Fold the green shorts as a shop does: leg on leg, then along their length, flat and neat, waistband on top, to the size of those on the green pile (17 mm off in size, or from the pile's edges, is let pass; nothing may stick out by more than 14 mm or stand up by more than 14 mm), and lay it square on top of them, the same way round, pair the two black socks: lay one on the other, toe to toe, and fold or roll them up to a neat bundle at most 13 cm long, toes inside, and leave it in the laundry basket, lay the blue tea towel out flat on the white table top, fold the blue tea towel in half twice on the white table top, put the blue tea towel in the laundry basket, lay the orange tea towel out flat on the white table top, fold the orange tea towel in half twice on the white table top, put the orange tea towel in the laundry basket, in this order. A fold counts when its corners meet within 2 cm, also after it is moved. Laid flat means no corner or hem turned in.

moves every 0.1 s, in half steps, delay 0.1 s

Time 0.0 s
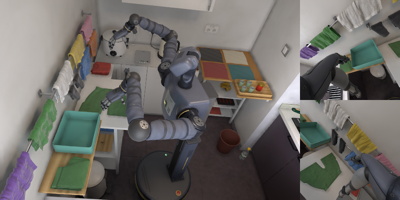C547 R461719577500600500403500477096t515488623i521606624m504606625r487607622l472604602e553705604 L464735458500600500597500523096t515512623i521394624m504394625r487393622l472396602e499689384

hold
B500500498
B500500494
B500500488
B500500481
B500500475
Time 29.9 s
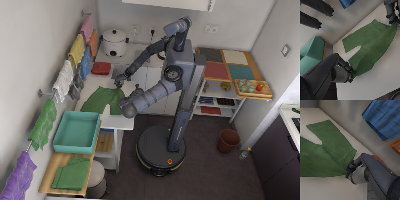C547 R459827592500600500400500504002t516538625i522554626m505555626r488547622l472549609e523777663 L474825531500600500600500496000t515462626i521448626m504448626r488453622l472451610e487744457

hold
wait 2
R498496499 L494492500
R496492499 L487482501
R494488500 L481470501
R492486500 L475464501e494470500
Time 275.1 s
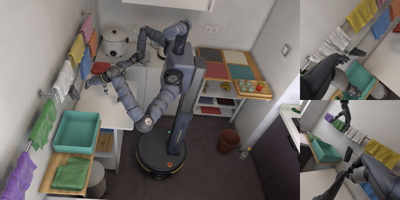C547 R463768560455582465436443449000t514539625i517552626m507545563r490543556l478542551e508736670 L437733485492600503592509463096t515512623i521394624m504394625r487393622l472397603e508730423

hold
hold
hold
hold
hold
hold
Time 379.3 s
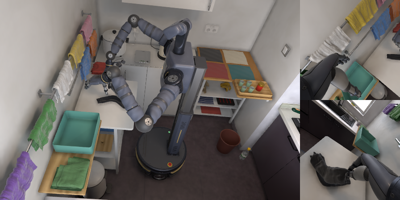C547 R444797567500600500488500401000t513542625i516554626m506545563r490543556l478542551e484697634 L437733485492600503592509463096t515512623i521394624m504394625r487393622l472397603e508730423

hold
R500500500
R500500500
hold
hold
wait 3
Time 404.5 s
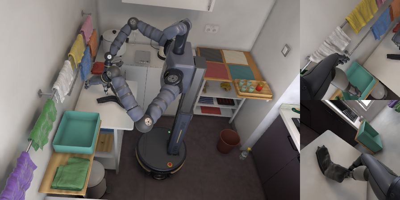C547 R440804573501600506488506401000t512542625i516554626m506545563r490543556l478542551e483704637 L437733485492600503592509463096t515512623i521394624m504394625r487393622l472397603e508730424

R488520505506498500500e491516487
R489520503506500500500e491518487
R487522503508500500500e491520487
R487522501508500500500e491522487
R487520501506500500500
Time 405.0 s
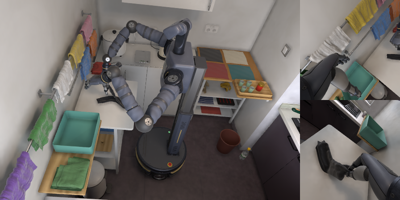C547 R437810574501599513489513401000t512542625i516554626m506545563r490543556l478542551e481708634 L437733485492600503592509463096t515512623i521394624m504394625r487393622l472397603e508730423

R488520499507498498500
R488520499508498500500
R488522497508500500500e491516479
R488522497509500498500e492526483
R488522497509498498500e491524479
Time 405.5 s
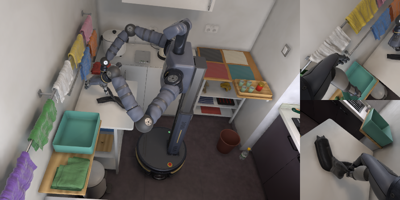C547 R434816574502598519490520402000t512542625i516554626m506545563r490543556l478542551e479713629 L437733485492600503592509463096t515512623i521394624m504394625r487393622l472397603e508730424

R488522497508498500500e493520479
R487520496508500500500e493522479
R489522493508500500500e493526479
R489518493508500500500
R493516494506498500500
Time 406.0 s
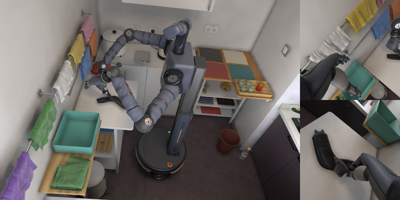C547 R430821573502596527491527404000t512542625i517554626m506545563r490543556l478542551e477720624 L437733485492600503592509463096t515512623i521394624m504394625r487393622l472397603e508730424

R494510498504498499500e498516491 Le500502500
R496506499502500501500
hold
hold
hold
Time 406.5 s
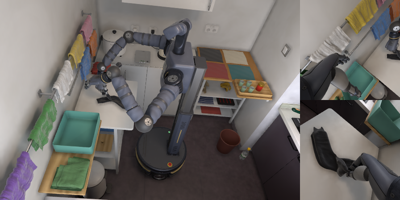C547 R429823572503596529491530405000t512542625i517554626m506545563r490543556l478542551e476723621 L437733485492600503592509463096t515512623i521394624m504394625r487393622l472397603e507730424

hold
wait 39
R499500498502498501500
R495502495e498512493
R490504491504496499500e498516485
R486506490506496500500e496522478
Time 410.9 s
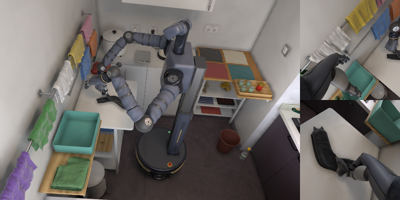C547 R429823572502595530492530405000t512542625i517554626m506545563r490543556l478542551e476724621 L437733485492600503592509463096t515512623i521394624m504394625r487393622l472397603e508730424

R487508486508496500500e497520474
R487506486508494500500e497524474
R487508486506494500500
R489510489506494500500
R489510489508494500500
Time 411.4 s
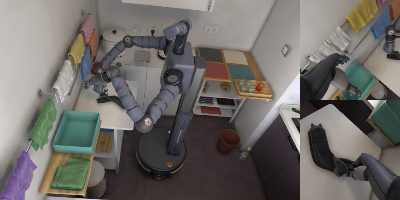C547 R425825569501593536497536407000t512542625i517554626m506545563r490543556l478542551e475729614 L437733485492600503592509463096t515512623i521394624m504394625r487393622l472397603e507730424

R489510487508494500500e500528469
R489512487506496500500
R490514491506496500500
R488514490508494502500
R490516491508494502500e507530467
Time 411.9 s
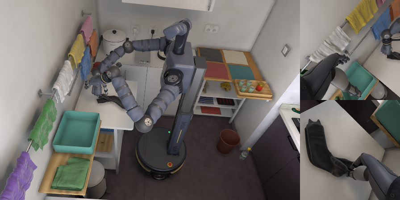C547 R422828566500591542501542409000t512542625i517554626m506545563r490543556l478542551e476736606 L437733485492600503592509463096t515512623i521394624m504394625r487393622l472397603e507730424

R495516488506494500500e509532467
R497514487506496500500e510528465
R498510485506496500500e510522465
R500508485506496502500e507518469
R501508482506496502500e509516467
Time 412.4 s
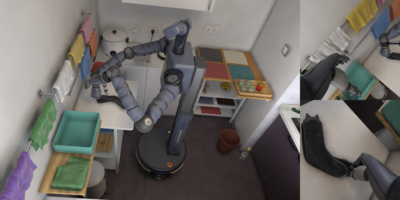C547 R421832563498588547505547412000t512542625i517554626m506545563r490543556l478542551e478743596 L437733485492600503592509463096t515512623i521394624m504394625r487393622l472397603e507730424

R501506482506496502500e510516465
R502504484
R503502488502498501500
hold
hold
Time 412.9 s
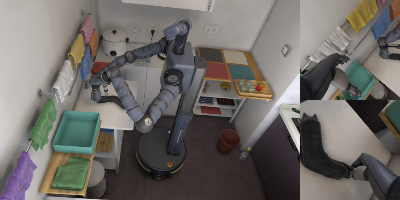C547 R421833559495586551507551414000t512542625i517554626m506545563r490543556l478542551e480747589 L437733485492600503592509463096t515512623i521394624m504394625r487393622l472397603e507730424

hold
hold
hold
hold
hold
hold
hold
hold
hold
hold
R500500500
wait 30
R500496500
R499494498
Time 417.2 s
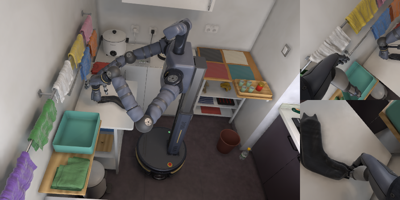C547 R421833559495586551508551414000t512542625i517554626m506545563r490543556l478542551e480747589 L437733485492600503592509463096t515512623i521394624m504394625r487393622l472397603e507730424

R497490497
R499488496e499502502
R499484498e496502507
R499486498498500499500
R497488497
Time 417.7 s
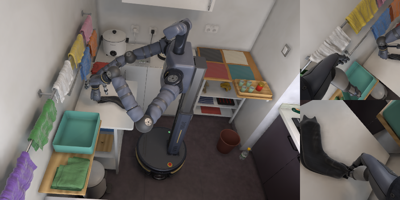C547 R420831558495586551508551414000t512542625i517554626m506545563r490543556l478542551e480746590 L437733485492600503592509463096t515512623i521394624m504394625r487393622l472397603e508730424

R498492499
hold
R500498500
hold
hold
hold
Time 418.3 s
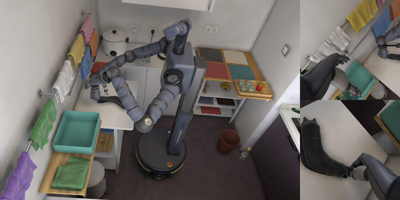C547 R420829557495586550508550414000t512542625i517554626m506545563r490543556l478542551e480745590 L437733485492600503592509463096t515512623i521394624m504394625r487393622l472397603e508730424

R501500498498502499500t506529488i505471486
R499498498t505515494i503484493m500500502r500499502l500499501
R499498496496502499500t503491499i499510500m500499507r500499503l501498505e503508503
R500496494494502498500t503481499i498517499m500497509r500499506l501497506e504508507
R499496496494502500500t502475499i496524499m500499508r500499505l501498506e497506510
R499496496494502500500i498517499m500500505e497502510
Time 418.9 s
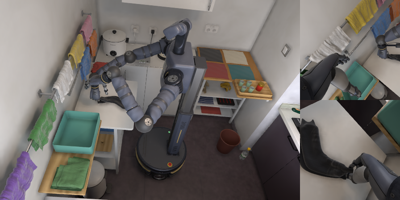C547 R420829556497588548507548412001t515536625i517561626m506543569r490542559l478540555e480747591 L437733485492600503592509463096t515512623i521394624m504394625r487393622l472397603e507730424

R499498496494502500500i499508500r500500502e498504508
R498496493494502500500t500497500i500501500r500500502l500500501e499504504
R498496493r500500502
R499496496494502498500r500500502
R501498496
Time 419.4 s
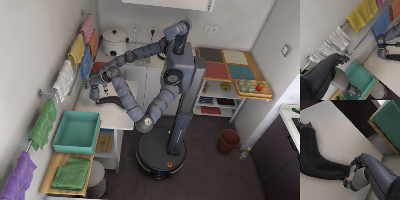C547 R419828555498590543505543410028t515517624i515577625m506543574r490541564l478539559e480747592 L437733485492600503592509463096t515512623i521394624m504394625r487393622l472397603e507730424

R501498498496500501500r500499501
R501498498498500501500r500499501
hold
hold
hold
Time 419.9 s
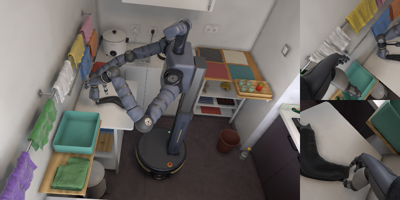C547 R419827554498591541505541409028t515517624i515577625m506543574r490540566l478539559e480747594 L437733485492600503592509463096t515512623i521394624m504394625r487393622l472397603e507730424

hold
R500500500
R500498500498502499500
R501494498494506500500
R501486496489510501500
R505480497485514500500
R507476498481518501500
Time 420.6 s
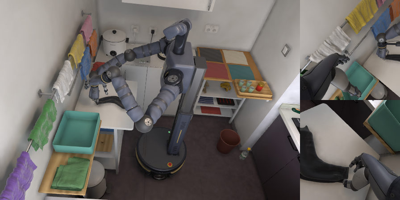C547 R419826553499593537501537407028t515517624i515577625m506543574r490540566l478539559e479747598 L437733485492600503592509463096t515512623i521394624m504394625r487393622l472397603e507730424

R507472496477520502500
R509470496477520502500
R511472499479520502500
R510474501478520504500
R512472501478520506500
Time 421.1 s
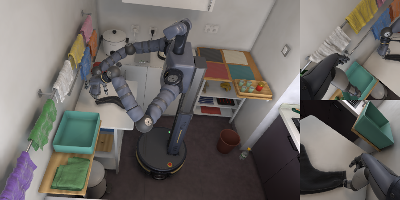C547 R422819551503598518484518403028t515517624i515577625m506543574r490540566l478539559e479745616 L437733485492600503592509463096t515512623i521394624m504394625r487393622l472397603e507730424

R516472502478522506500
R516472502478522506500
R518474503479520507500
R518476501481518507500
R516478500482516505500
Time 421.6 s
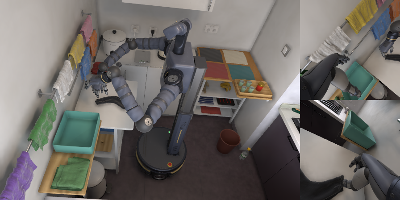C547 R425812551498600498464497407028t515517624i515577625m506543574r490540566l478539559e483744633 L437733485492600503592509463096t515512623i521394624m504394625r487393622l472397603e507730424

R512482501486514505500
R508490500491510502500
R504496501496504501500
R502500501
hold
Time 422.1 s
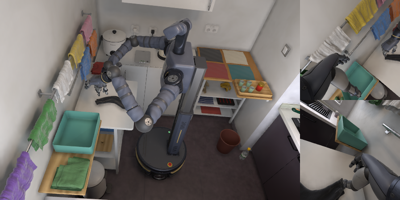C547 R428808551494599488455486412028t515517624i515577625m506543574r490540566l478539559e486743641 L437733485492600503592509463096t515512623i521394624m504394625r487393622l472397603e507730424

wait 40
Lm500502500
Li498500500m500520498r500513501l500502501
Li496500500m500547483r500539494l502525506
Li495500500m502556459r502560468l506555493
Lm502538454r503550451l507559464
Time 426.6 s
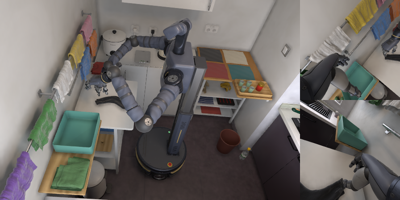C547 R428808551494599488455486412028t515517624i515577625m506543574r490540566l478539559e486743641 L437733485492600503592509463096t515512623i520394624m504408624r487402622l472400604e507730424

Lm502514468r502524454l504535454
Lr501505476l501508466
Ll500499489
Lr500500498l501500498
Rt508504501i500506500m500500503 Lr500500498l501500498
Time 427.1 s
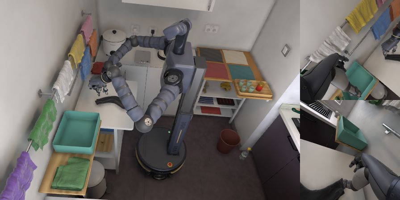C547 R428808551494599488455486412028t515517624i515577625m506543574r490540566l478539559e486743641 L437733485492600503592509463072t515512623i516394624m506456575r490460568l479462562e507730424

Rt533520497i502520499m499503520r500498508l500500502
Rt550542483i505544489m497538548r498516541l499502521
Rt544559466i508552478m498591537r493563552l491531544
Rt513564456i509542475m499599507r493596526l483569534 Ll500499499
Rt489548465i507522483m501566482r495582494l482579502
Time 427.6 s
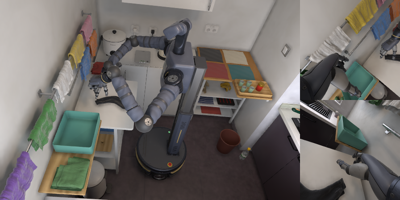C547 R428808551494599488455486412036t572566602i521628611m503606627r486576619l476553596e486743641 L437733485492600503592509463072t515512623i516394624m506456575r490460566l479462560e507730424

Rt490523482i504510491l487552482
Rt492507496i502502499m500502499l497520485
Rt495496507i502491509m500465518r501488508l500501499
Rt489488514i502483515m501412507r504440516l505469517
Rt482482516i502475519m501400462r506405485l514428505
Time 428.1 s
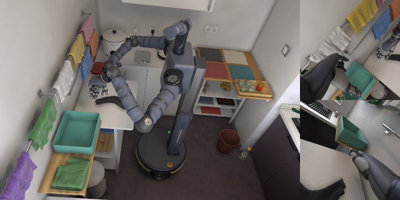C547 R428808551494599488455486412017t557599581i528637604m504625622r483629611l460618589e486743641 L437733485492600503592509463072t515512623i516394624m506456575r490460566l479461560e507730424

Rt479483511i501479513m501436441r506421445l517423471
Rt484489506m500480455r503463441l510452454
Rt491497499i500493503l506488463
Rt498497501i500497501m500500493
Rt500498500l501501495 Lt500496501i500502500
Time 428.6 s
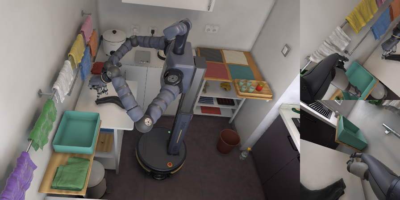C547 R428808551494599488455486412000t533580594i529612621m505539568r490538560l478537558e486743641 L437733485492600503592509463072t515512623i516394624m506456575r490460566l479461560e507730424

R503498505 L504508507t500485502i500510502
R508496515498498499500t499499500 L510520517499502498500t500484501i500512501
R513494527498496501500 L518536532499504496500t499487500i499515501
R520494534495496503500 L523548544497506495500t499500500i499503501
R522492541495496503500 L528556549497508495500t500490500i500512500m500500498r500499499l500500499e496514505
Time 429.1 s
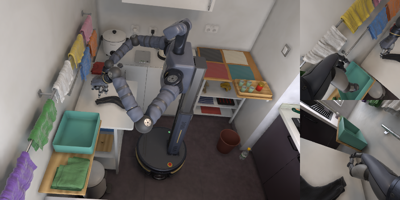C547 R430807554493599486457485411000t532578594i529610621m505540564r490538559l478537555e487743644 L440738490494600503592507461047t515495624i515410625m506456575r490460566l479461560e507731424

R524492542496494501500 L529560552498508493500t500496500i500503500m500500499r500499500l500501500e494516507
R524494542496494501500 L531564552498508493500i500501499
R524498540496494501500 L529566552496508493500i500499500r500500501
R522498541495496503500 L527566551496508493500i500501500
R522498541495496503500 L527566551498506493500l500499500
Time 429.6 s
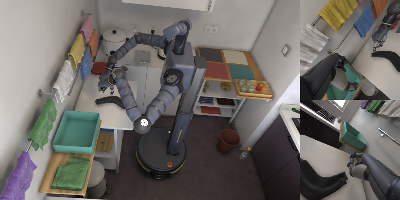C547 R436805565492598482461480410000t532578594i529610621m505540564r490538559l478537555e495744655 L448755504500600499589500454042t515491625i515413626m506456574r490460566l478462560e505737426

R522498539496494501500 L530566550498506493500
R521498537496494501500 L528566547497508495500
R521500537496494501500 L528566547497508495500
R519500536496494501500 L528568547498508493500
R520504534496494501500 L527568547496508493500
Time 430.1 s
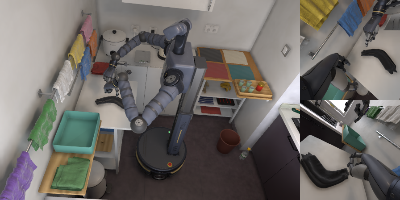C547 R442805576491597477466476409000t532578594i529610621m505540564r490538559l478537555e504745664 L455773517506600497586493449041t515491625i515414626m506456574r490460566l478461560e501746432

R520506534493494502500 L527570547495506495500
R520510534493494502500 L527570545495506495500
R518516534496494501500 L527570545497506495500
R518522532496494501500 L526570542497506495500e493534531
R516528531496496501500 L526572542497506495500e493534533
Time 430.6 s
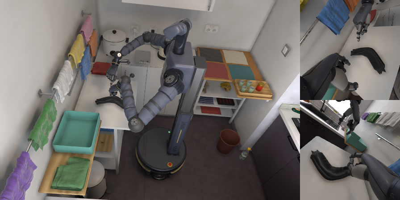C547 R446808585491596472472470409000t532578594i529610621m505540564r490538559l478537555e513748669 L462792529511599493582487444041t515491625i515414626m506456574r490460566l478461560e497756441

R516534531496494501500 L526572542495506495500
R516536531496494501500 L526574542495504495500
R516538531496494501500 L524574540497504495500
R517542530496494501500 L524574540497506495500
R515544527496494501500 L525572536497506497500
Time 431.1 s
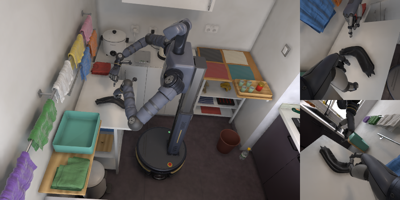C547 R451817593492594467477466409000t532578594i529610621m505540564r490538559l478537555e519754671 L469812540516598488578480441041t515491625i515415626m506456574r490460566l478461560e496767451

R514544525496494501500 L523568536497506497500
R511538520496496501500 L519558530497504497500
R508528515496498501500 L513544522499504498500
R506516508 L507524512501502498500
R503506503 L503510503
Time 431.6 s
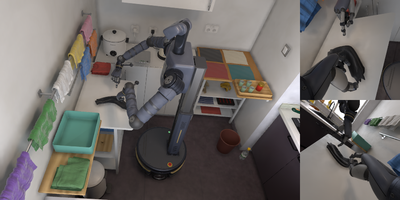C547 R454827598493593463480462410000t532578594i529610621m505540564r490538559l478537555e523759670 L474827548518597485574476438041t515491625i515415626m506456574r490460566l478461560e498775460

L502502499500500500500
L501500498
hold
L500502500
L500506500
L500512500
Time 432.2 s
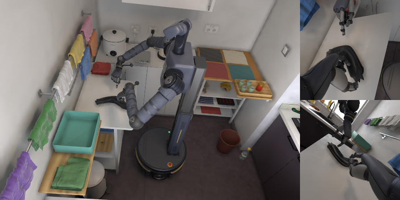C547 R454827599493593463480462409000t532578594i529610621m505540564r490538559l478537555e523760670 L474828548518597485574476438041t515491625i515415626m506456574r490460566l478461560e498776460

L500518500
L502520501
L502520501
L502518501e499500502
L500514500498500499500
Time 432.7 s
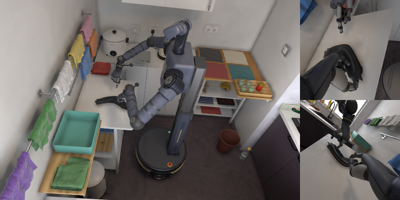C547 R454827599493593463480462409000t532578594i529610621m505540564r490538559l478537555e523760670 L475832548519597485574476438041t515491625i515415626m506456574r490460566l478461560e500777460

hold
L500502500
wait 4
L501502498
hold
hold
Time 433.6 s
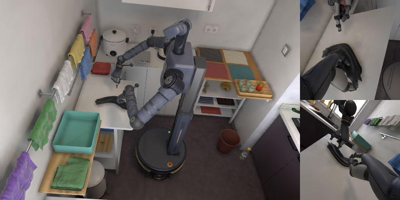C547 R454827599493593463480462409000t532578594i529610621m505540564r490538559l478537555e523760670 L475834548519597484574475438041t515491625i515415626m506456574r490460566l478461560e499777461

hold
L500502500
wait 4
L502500499
L505502497
L508502494
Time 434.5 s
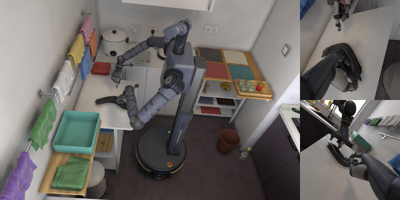C547 R454827599493593463480462409000t532578594i529610621m505540564r490538559l478537555e523760670 L475835548519597484574475438041t515491625i515415626m506456574r490460566l478461560e499777461

L511500491
L511500489
L513502489
L516502488
L519502484
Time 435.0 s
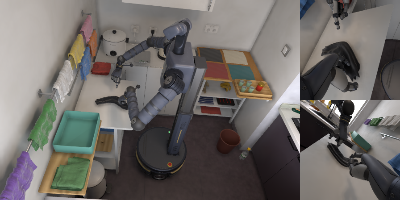C547 R454827599493593463480462409000t532578594i529610621m505540564r490538559l478537555e523760670 L477835545519597484574475438041t515491625i515415626m506456574r490460566l478461560e501777458

L519502484
L519502483
L519500483
L521502483
L522504481
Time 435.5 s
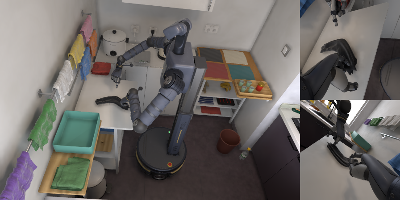C547 R454827599493593463480462409000t532578594i529610621m505540564r490538559l478537555e523760670 L482836541519597484574475438041t515491625i515414626m506456574r490460566l478461560e505777454

L522504481
L522502481
L521502483
L521502483
L521502483
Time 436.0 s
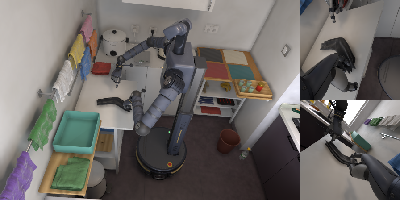C547 R454827599493593463480462409000t532578594i529610621m505540564r490538559l478537555e523760670 L488836536519597484574475438041t515491625i515414626m506456574r490460566l478461560e509777449

L521500483
L519502483
L519502484i500501499
L517502484
L516502486500500500500
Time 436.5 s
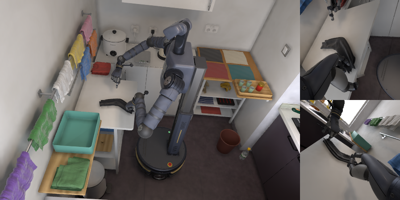C547 R454827599493593463480462409000t532578594i529610621m505540564r490538559l478537555e523760670 L494836532519597484574476438041t515491625i515415625m506456574r490460566l478461560e513776444

L514502487
L511502489
L511502491i500500501
L508502494
L505502495
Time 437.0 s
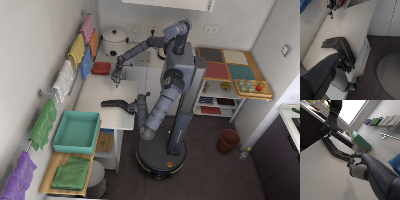C547 R454827599493593463480462409000t532578594i529610621m505540564r490538559l478537555e523760670 L497837529518597484574476438041t515491624i515415625m506456574r490460566l478461560e516775441

hold
Li501501500
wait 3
R499504489 L502494499501500502500t500507500i500494500
R498508479 L505486497505500505500t500512500i500487500
R498510468502498501500 L505476497508500508500i500486500
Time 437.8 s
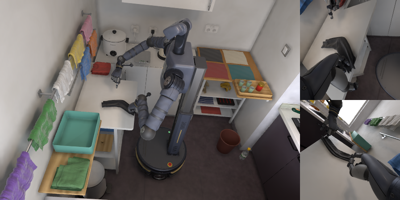C547 R454827598493593463480462409000t532578594i529610621m505540564r490538559l478537555e523760670 L498836529517597485575477438043t515493625i515413625m506456574r490460566l478461560e516774440

R499512460 L504470495511500511500i500494500
R499516458 L506478493514500516500i500501500
R499516460499500502500 L508488492516498519500
R500516463 L511496491519498522500
R500516463 L511502489520500524500
